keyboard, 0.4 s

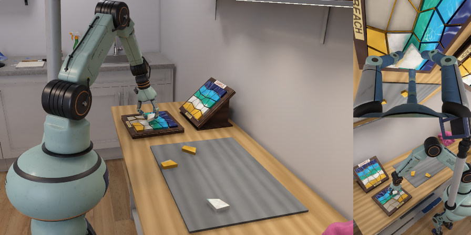R -114 575 1530, 22 97 7, 96 -23 16, 44, tips 0 -30 146, 27 15 146, -26 15 146. Base. Camera 654, 1 36 93, 100 -1 0

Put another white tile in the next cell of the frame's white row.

> a45 f3 w45 k1 q7 l3 x15
